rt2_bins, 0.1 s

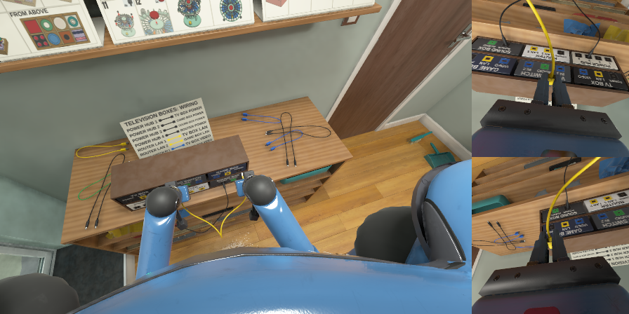R 376 -96 225, 49 3 -87, -7 100 0, 13. L 384 150 211, 46 3 -89, -8 100 0, 13. Base. Camera 98 -10 873, 52 -9 -85, -17 -99 0

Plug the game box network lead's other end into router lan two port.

0 129 126 121 127 131 131 255 124 119 112 127 131 132 255 128 128 128
